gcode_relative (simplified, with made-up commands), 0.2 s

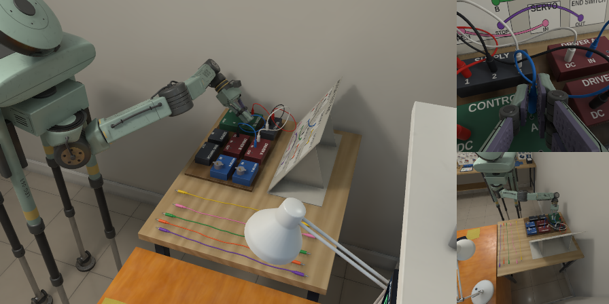R 509 617 85, 79 -6 -61, -6 -100 2, 9. Base. Camera 1243 -664 1059, -43 66 -61, 84 54 0

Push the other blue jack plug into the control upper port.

G91 G1 X-5.6 Y-0.4 Z-0.2 A0.0 B0.0 C0.0 S4.3
